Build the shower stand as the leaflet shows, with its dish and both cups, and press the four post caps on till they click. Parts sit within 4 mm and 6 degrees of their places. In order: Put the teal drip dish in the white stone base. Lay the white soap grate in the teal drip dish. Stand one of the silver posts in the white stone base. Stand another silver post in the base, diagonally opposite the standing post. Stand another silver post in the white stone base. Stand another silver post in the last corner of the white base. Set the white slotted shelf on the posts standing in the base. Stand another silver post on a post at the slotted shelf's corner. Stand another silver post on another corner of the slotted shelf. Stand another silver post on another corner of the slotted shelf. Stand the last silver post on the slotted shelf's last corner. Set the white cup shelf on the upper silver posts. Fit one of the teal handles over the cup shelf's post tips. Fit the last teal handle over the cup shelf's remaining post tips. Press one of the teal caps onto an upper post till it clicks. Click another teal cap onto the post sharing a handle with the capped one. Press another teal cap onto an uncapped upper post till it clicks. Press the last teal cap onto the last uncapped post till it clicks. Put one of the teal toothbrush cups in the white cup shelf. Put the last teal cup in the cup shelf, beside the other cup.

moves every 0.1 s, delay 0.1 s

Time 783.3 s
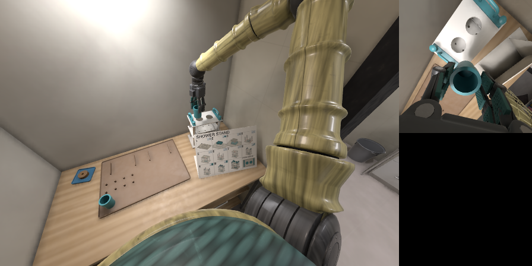C542 R501611437501600500564500423055e571492360 E464543

R533495536501508499500e509511506
R528503530501505499500e507513508
R521514523
R514522516
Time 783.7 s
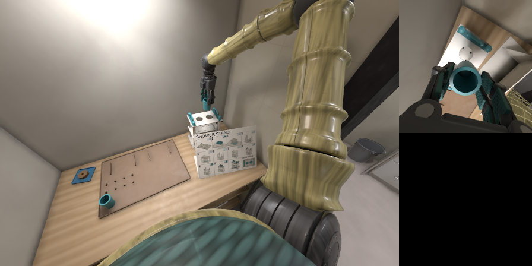C542 R515610451501600500556500417055e575498363 E464543

R508527509
R504529504
R501526500e499512509
R500520499
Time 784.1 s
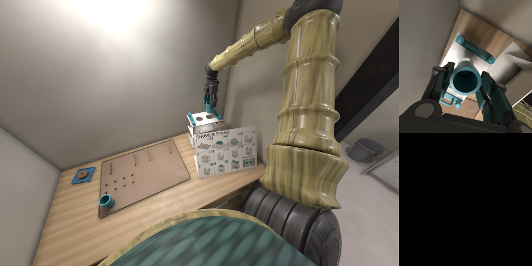C542 R518622455501600501556500417055e573503368 E464543

R500511499
hold
hold
hold
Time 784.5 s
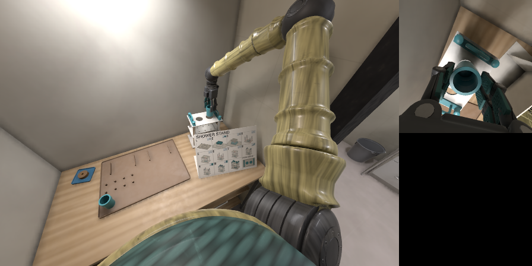C542 R519626455501600501556500417055e573505369 E464543

hold
hold
R499500499
R499502499
R498504499
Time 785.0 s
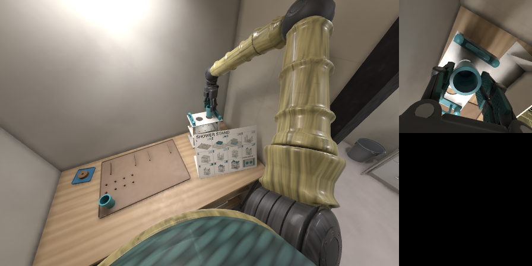C542 R518627455501600501556500417055e573505369 E464543

R498505499
R499505499
R499505498
R499505498
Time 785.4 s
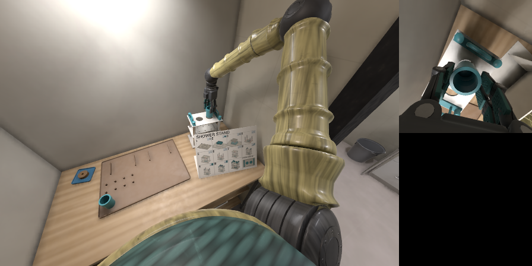C542 R518629455501600501556500417055e572506370 E464543

R500505499
R500505500
R500505500
R499505499
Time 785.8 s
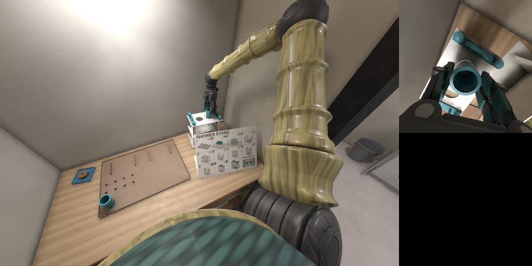C542 R518632455501600501556500417055e572507370 E464543

R499504499
R499504499
R500505499
R500505499
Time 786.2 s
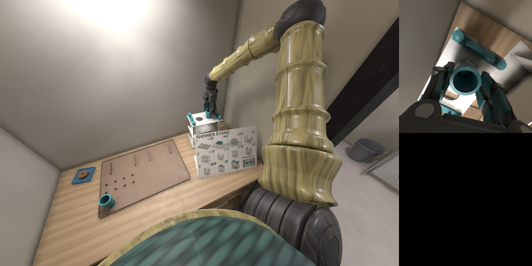C542 R518634455501600501556500417055e571507371 E464543

R500505499e502505502
R500505499
R500505500
R499505500
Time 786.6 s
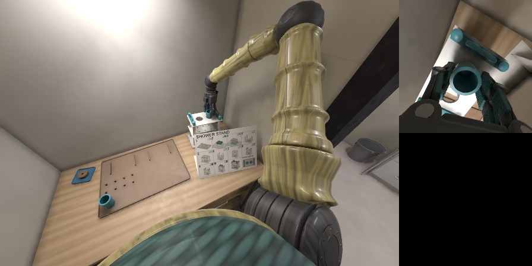C542 R518636455501600501556500417055e571509372 E464543

R499505499
R499504499
R500504499
R500505499
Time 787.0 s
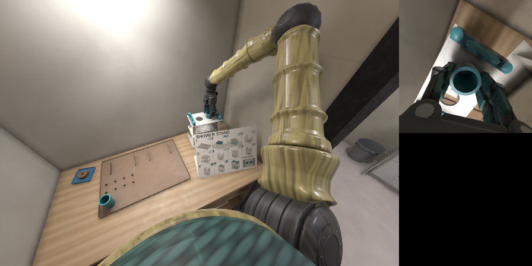C542 R518639455501600501556500417055e570510373 E464543

R500505499
R499505499
R499505499
R499505499
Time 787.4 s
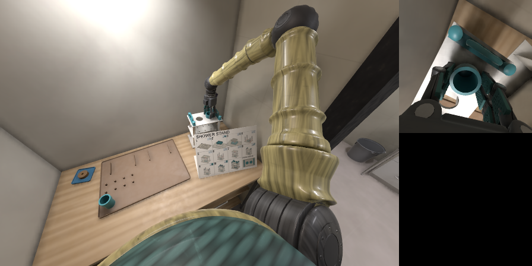C542 R518641455501600501556500417055e570511374 E464543

R500505500
R500505500
R500506499
R500500500500500500500
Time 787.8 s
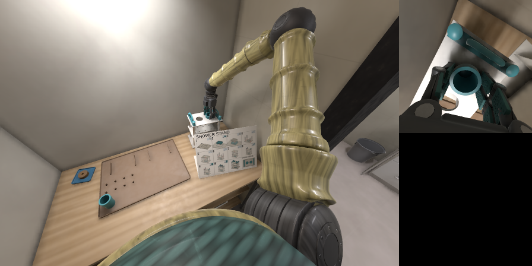C542 R518643455501600501556500417056e569512375 E464543

hold
hold
hold
hold
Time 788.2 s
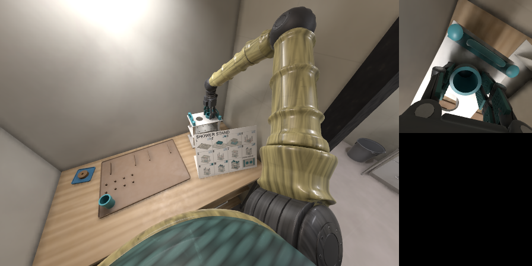C542 R518642455501600501556500417055e569512374 E464543

hold
R500500499500500500522
hold
hold
hold
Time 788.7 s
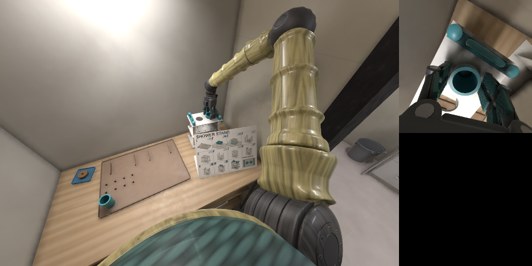C542 R518643455501600500556500417078e569512374 E464543

R499498499
R499491499
R499482499
R497466497
